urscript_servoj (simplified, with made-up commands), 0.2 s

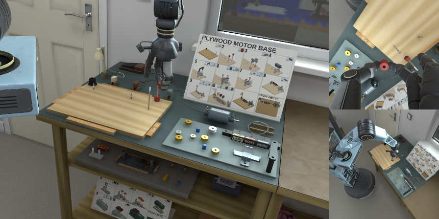R joints 6 42 36 117 -44 35 -29, 593 226 146, 1 0 -100, 1 100 0, 17, tips 0 -21 175, 30 95 176, 0 19 177, -30 94 176. Torso joints 600. Base. Camera 206 -774 615, 33 81 -48, 94 -33 8
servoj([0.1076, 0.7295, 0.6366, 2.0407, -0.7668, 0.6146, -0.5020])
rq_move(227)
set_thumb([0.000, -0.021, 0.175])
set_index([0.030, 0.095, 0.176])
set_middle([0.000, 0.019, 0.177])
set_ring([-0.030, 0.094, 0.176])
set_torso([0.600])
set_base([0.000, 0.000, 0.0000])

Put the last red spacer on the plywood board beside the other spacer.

servoj([0.0594, 0.7086, 0.6570, 2.0516, -0.7441, 0.6266, -0.4536])
rq_move(251)
set_thumb([0.000, -0.011, 0.172])
set_index([0.030, 0.095, 0.177])
set_middle([0.000, 0.003, 0.171])
set_base([0.000, 0.000, -0.0005])
